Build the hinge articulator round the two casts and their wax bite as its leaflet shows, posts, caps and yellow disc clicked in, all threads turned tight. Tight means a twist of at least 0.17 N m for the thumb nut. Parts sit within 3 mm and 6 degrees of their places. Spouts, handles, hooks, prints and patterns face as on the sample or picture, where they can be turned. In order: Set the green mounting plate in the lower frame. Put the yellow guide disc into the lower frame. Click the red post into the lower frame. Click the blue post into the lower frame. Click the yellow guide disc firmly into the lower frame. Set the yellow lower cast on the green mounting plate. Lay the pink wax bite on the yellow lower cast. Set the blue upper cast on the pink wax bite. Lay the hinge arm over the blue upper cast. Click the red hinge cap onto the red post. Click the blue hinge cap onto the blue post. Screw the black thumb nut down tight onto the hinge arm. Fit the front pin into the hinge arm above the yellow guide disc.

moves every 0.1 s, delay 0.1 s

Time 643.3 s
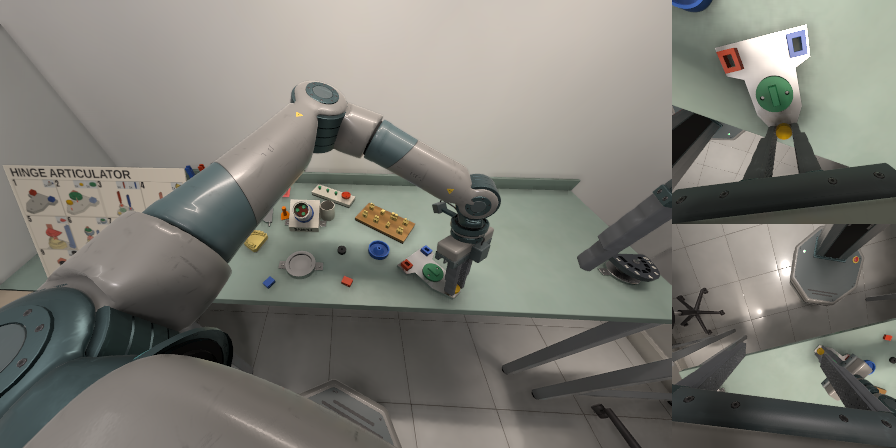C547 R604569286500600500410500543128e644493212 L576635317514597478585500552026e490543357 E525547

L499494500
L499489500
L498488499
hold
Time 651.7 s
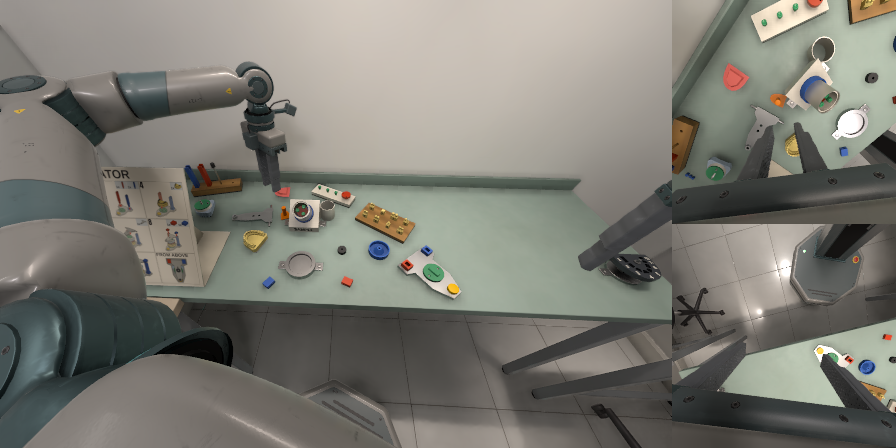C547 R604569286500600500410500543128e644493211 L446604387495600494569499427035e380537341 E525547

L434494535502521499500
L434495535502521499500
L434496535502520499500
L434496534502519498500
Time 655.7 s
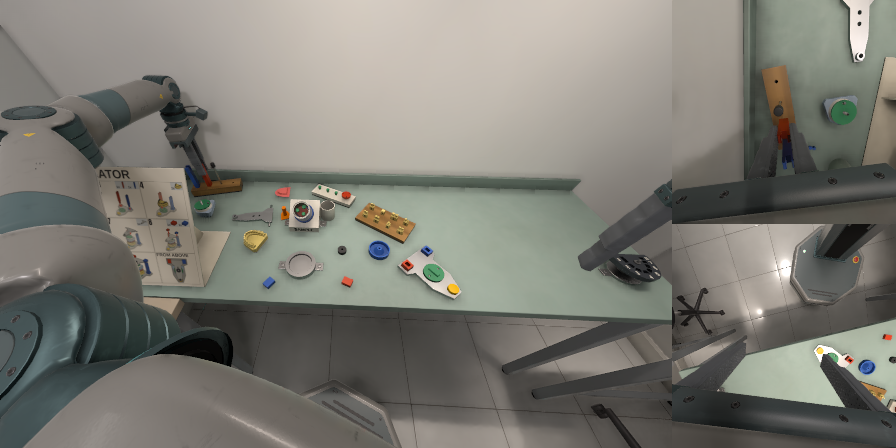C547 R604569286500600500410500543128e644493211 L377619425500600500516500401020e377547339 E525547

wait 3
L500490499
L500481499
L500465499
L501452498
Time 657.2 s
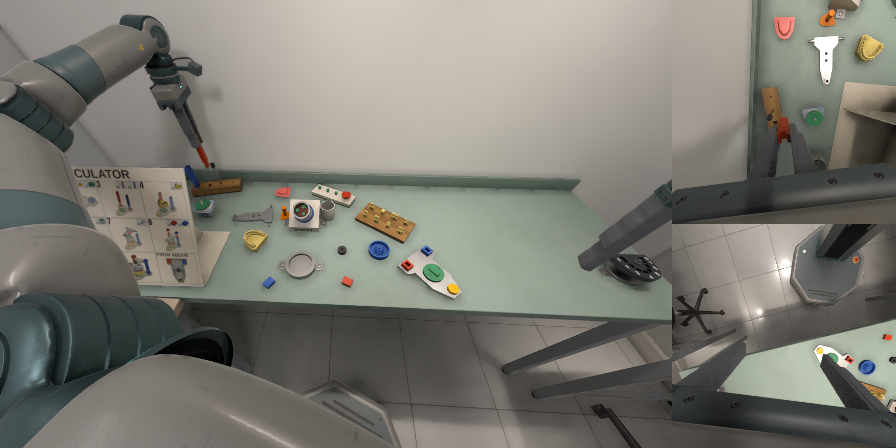C547 R604569286500600500410500543128e644493211 L393587415499600501521501402020e372537333 E525547

L563493459499496499500
L564495459499496499500
L564497460499495499500
L564498461499495499500
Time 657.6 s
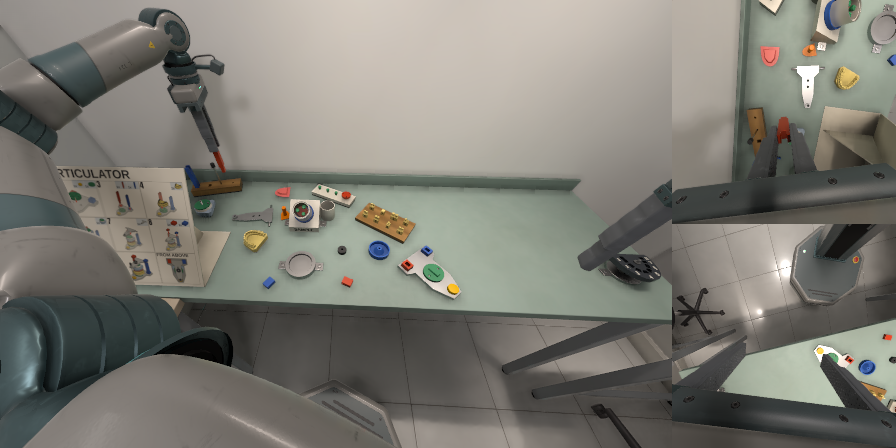C547 R604569286500600500410500543128e644493211 L416585401499600501526501403020e370537331 E525547

L565500461499495499500
L566501462499495499500e513491511
L566502462499494499500e517489514
L565503462499494499500e520488516
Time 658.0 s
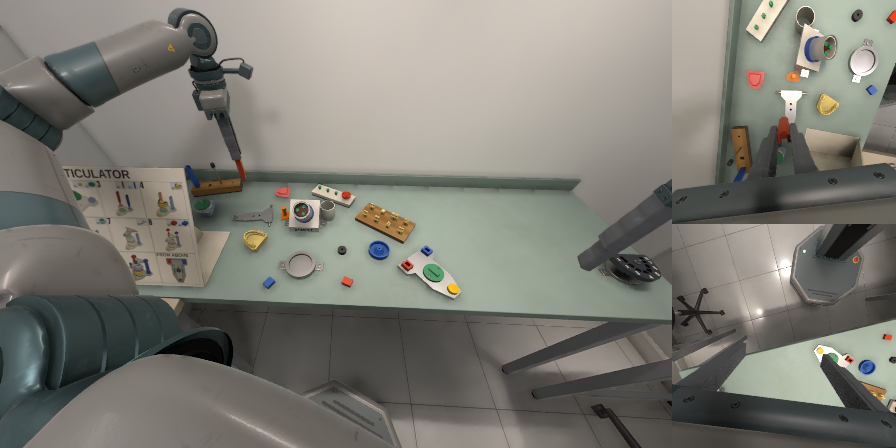C547 R604569286500600500410500543128e644493211 L433585391499600501531501405020e373535334 E525547

L566503463499494499500e525487519
L566504463499495499500e529486521
L566504464499494499500e534485523
L566505465500494499500e537485524
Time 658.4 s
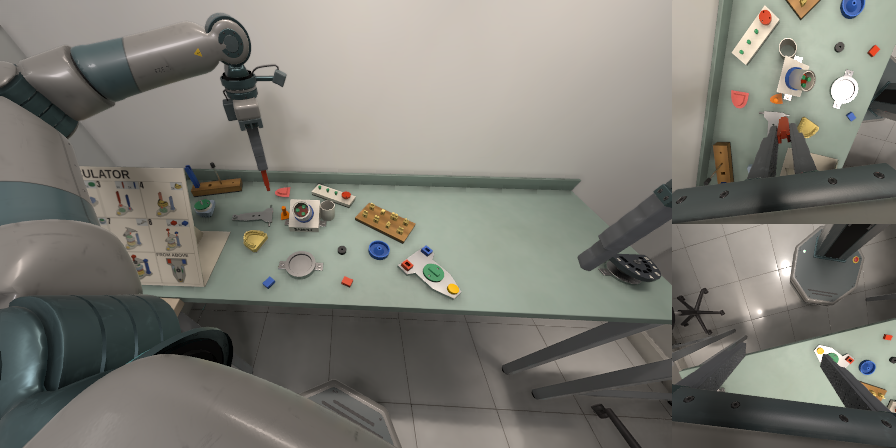C547 R604569286500600500410500543128e644493211 L454586379499600500537501407020e382530340 E525547

L566506465500494499500e542484525
L567506466500495499500e547485526
L566507466499495499500e551484525
L566507467499494499500
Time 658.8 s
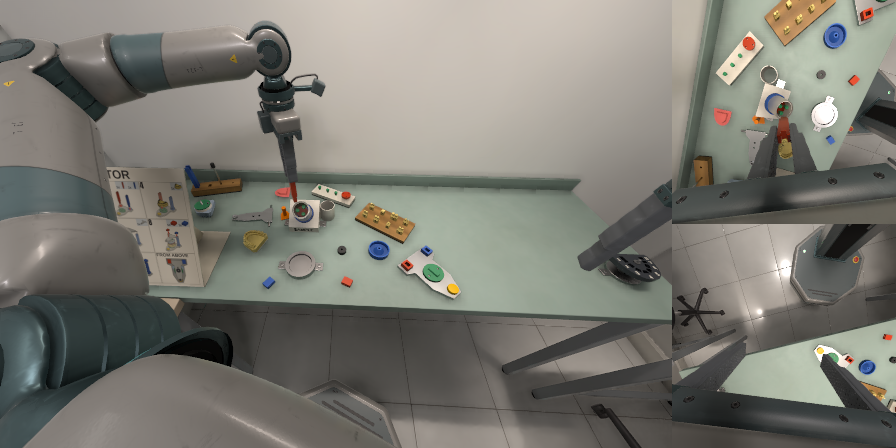C547 R604569286500600500410500543128e644493211 L478588368499600501543501410020e395525348 E525547

L566507467499494499500
L566508468500495499500
L566509468500495499500
L565510468500495500500e567490517
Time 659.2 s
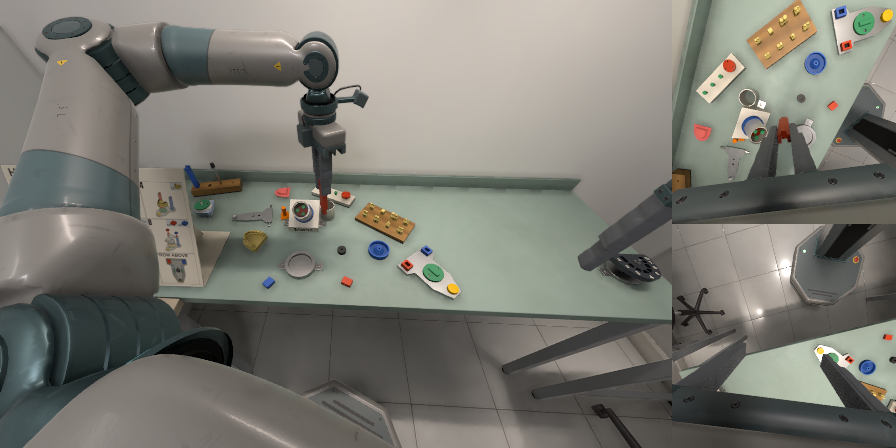C547 R604569286500600500410500543128e644493211 L499591358500600500549500413020e414521355 E525547

L565510469500495500500e569489513
L565511469500495500500
L564513470500495499500
L564514470500496499500
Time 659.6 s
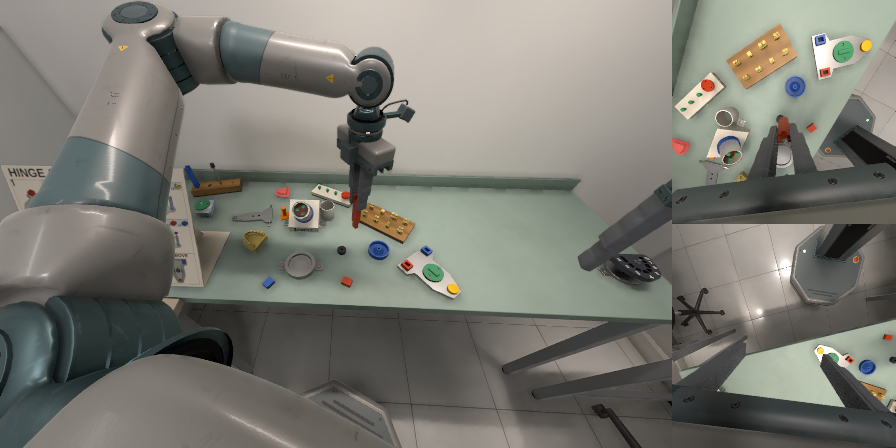C547 R604569286500600500410500543128e644493211 L520595348499600500554501416020e437518359 E525547

L563516471500496499500
L562519471500496499500e569506499
L557524473e565510497
L548527477500497499500e556512496
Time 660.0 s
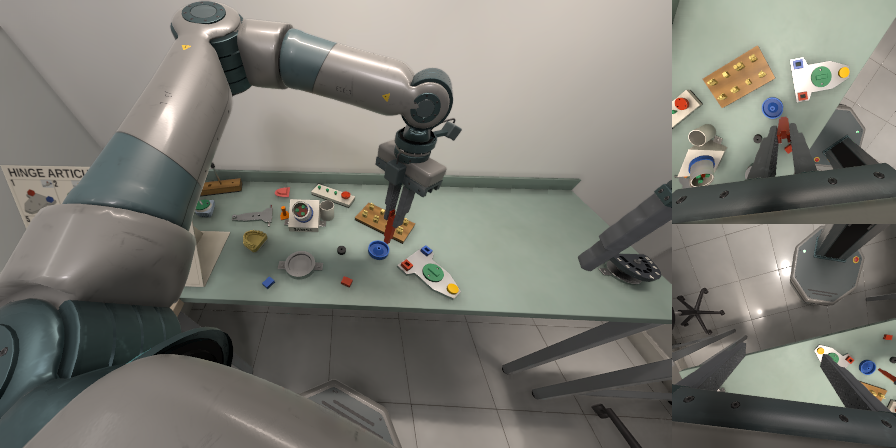C547 R604569286500600500410500543128e644493211 L538600340499600500557501418020e460519359 E525547

L532527484
L517523491
L506515496
hold
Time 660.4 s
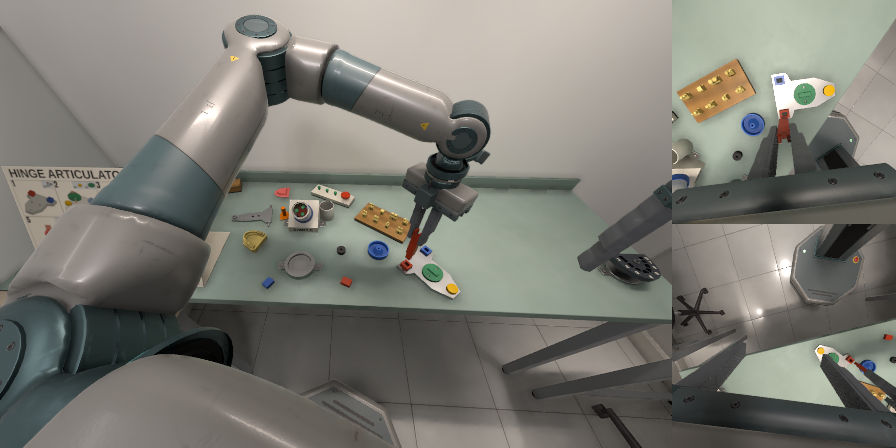C547 R604570286500600500410500543128e643493211 L549610335499600500559500419020e469523359 E525547

hold
L499500500
hold
hold
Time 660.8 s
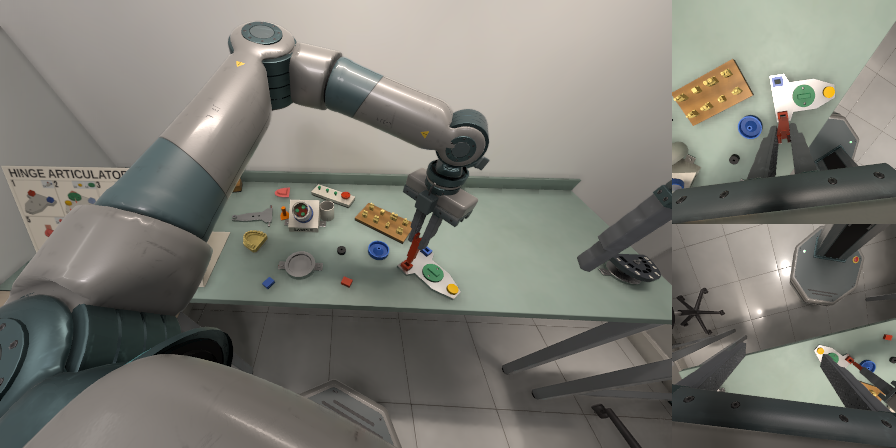C547 R604569286500600500410500543128e644493211 L549610335500600500559500419020e470524359 E525547

hold
L498499499
L497499500
L496499500
hold
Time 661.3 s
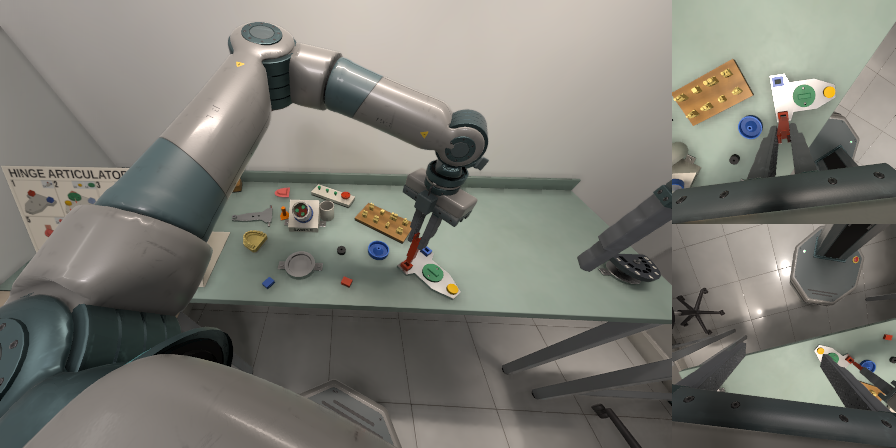C547 R604570286500600500410500543128e643493211 L549610335500600500559500419020e469524359 E525547

hold
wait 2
L499503500
L499507500
L499510500
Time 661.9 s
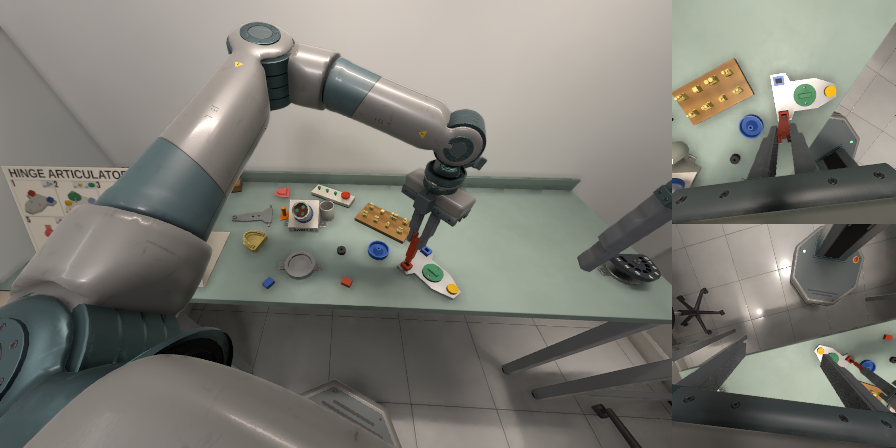C547 R604569286500600500410500543128e644493211 L548611335500600500559500419020e469524359 E525547

L499510500
L499508500
L499507500
hold
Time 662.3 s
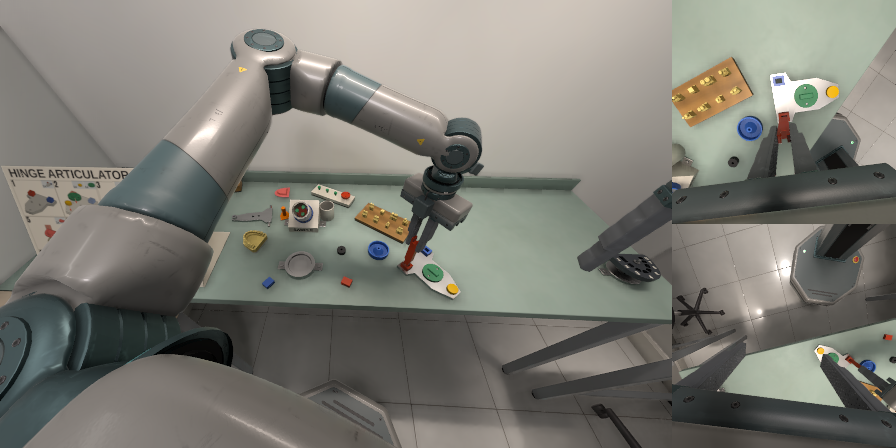C547 R604570286500600500410500543128e643493211 L549614335500600500559500419020e470526359 E525547

hold
hold
hold
L498503499
L498506499
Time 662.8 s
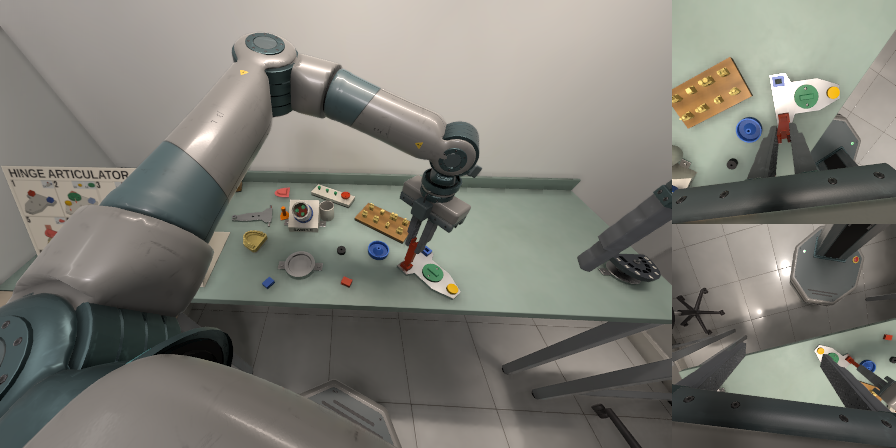C547 R604570286500600500410500543128e643493211 L549615335500600500559500419020e469527360 E525547

L498510499
L498511499
L499511500
L499509500
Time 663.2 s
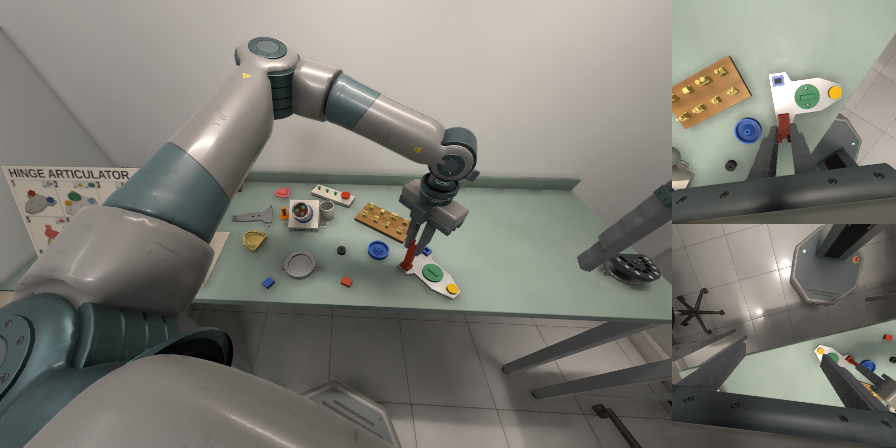C547 R604569286500600500410500543128e643493211 L549619335500600500559500419020e470529360 E525547

hold
hold
hold
hold
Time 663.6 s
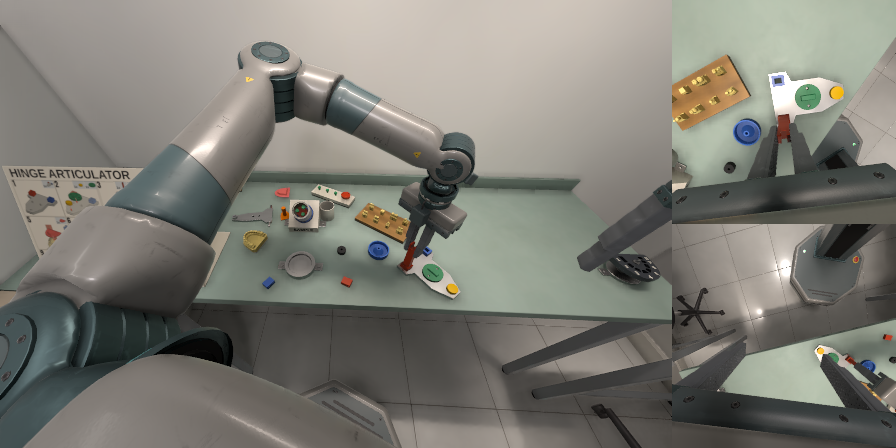C547 R604570286500600500410500543128e644493211 L549620336500600500559500419020e471530360 E525547

L498509500
L498515500
L498516500
hold
hold
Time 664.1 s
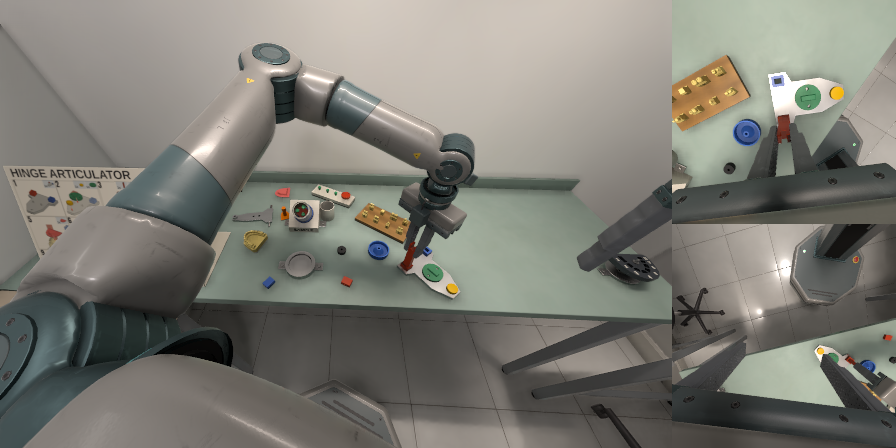C547 R604570286500600500410500543128e644493212 L549620336500600500559500419020e471531361 E525547

hold
hold
L498511499
L498507499
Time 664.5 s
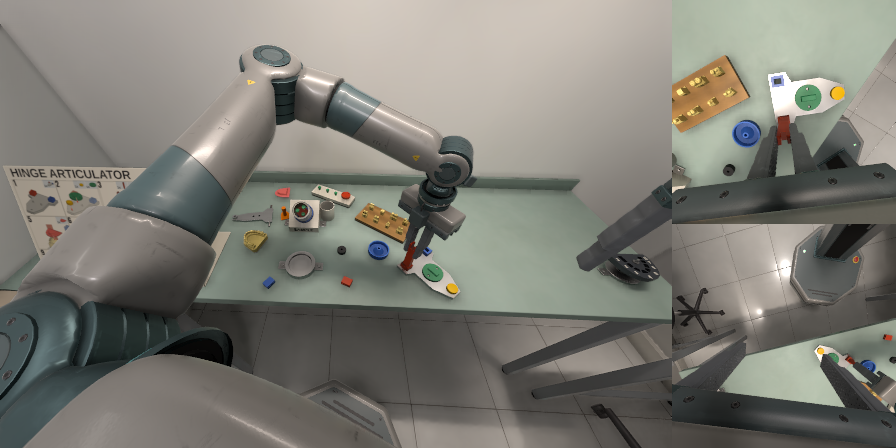C547 R604570286500600500410500543128e644493212 L549621336500600500558500419020e471531361 E525547

L498501499
L498497499
hold
hold
hold
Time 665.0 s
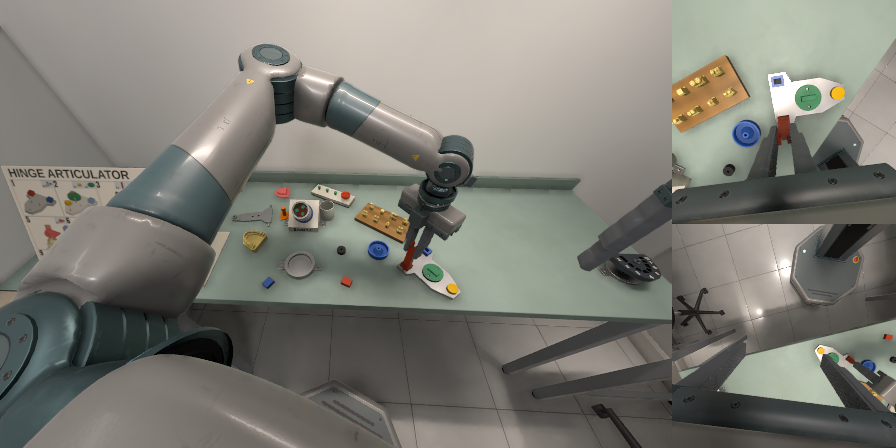C547 R604569286500600500410500543128e643493211 L549621335500600500558500419020e470530360 E525547

hold
hold
L498497500500500500512
hold
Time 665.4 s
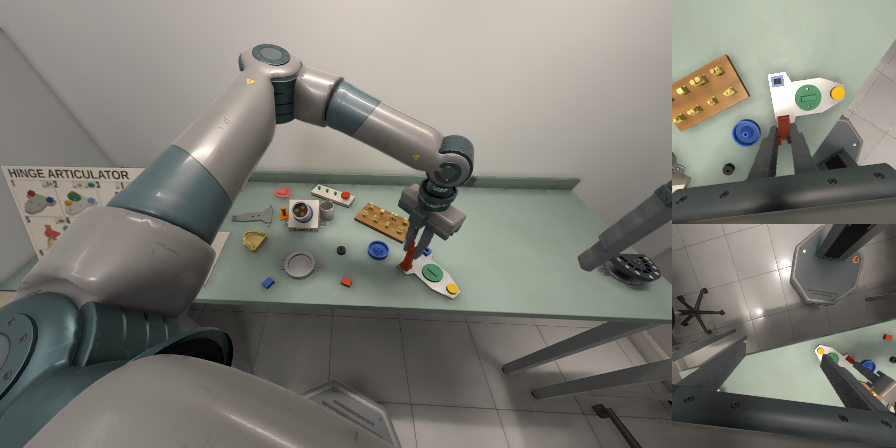C547 R604569285500600500410500543128e643493211 L549621335500600500559500419032e470530360 E525547

hold
hold
L499499499
L499492499
L498481500
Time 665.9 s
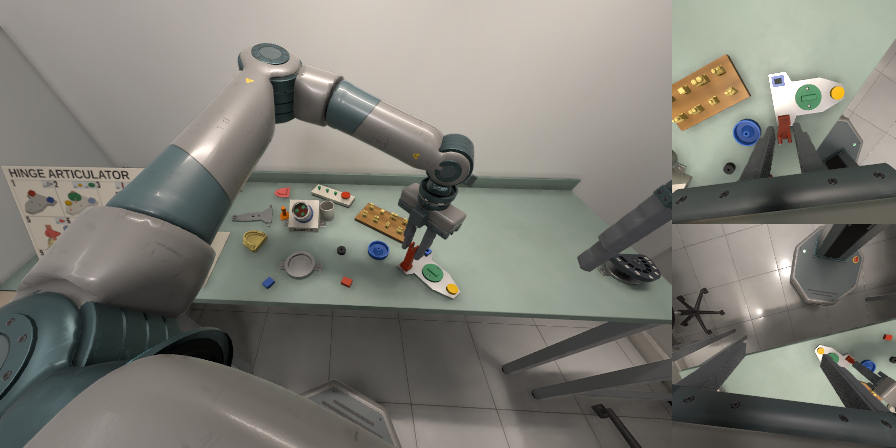C547 R604569286500600500410500543128e643493211 L549619335500600500559500419032e470530360 E525547

L494466502e490479497
L486455505500501500503
L470457513
L453466521500502500500
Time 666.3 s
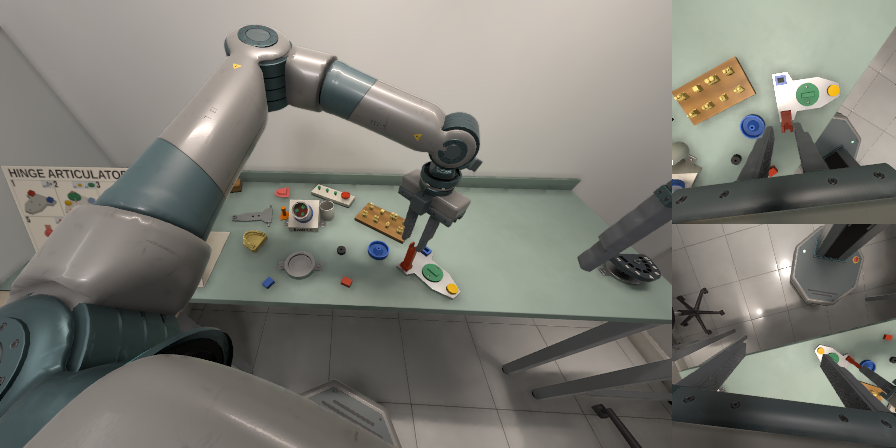C547 R604569286500600500410500543128e643493211 L545608337500600500558500419035e465522359 E525547

L440478527500503500500
L435485530500504500500
L434489530500504500500e429501500
L433491530500504500500e430503496
